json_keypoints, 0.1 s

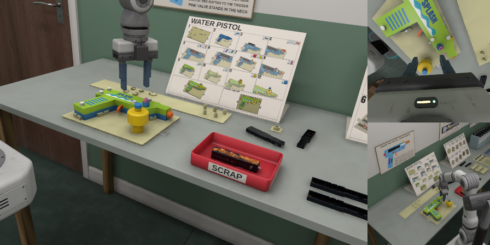R 458 -139 114, 0 0 -100, 92 -38 0, 57. Base. Camera -129 -692 397, 75 49 -44, 57 -82 8
{"arm": {"points": [458.1, -140.0, 233.8, 422.8, -124.7, 113.8, 493.5, -154.2, 113.8]}, "base": [0.0, 0.0, 0.000]}

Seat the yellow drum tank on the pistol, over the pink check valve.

{"arm": {"points": [439.9, -158.7, 233.6, 393.0, -158.4, 113.7, 486.6, -157.8, 113.6]}, "base": [0.1, 0.0, 0.000]}
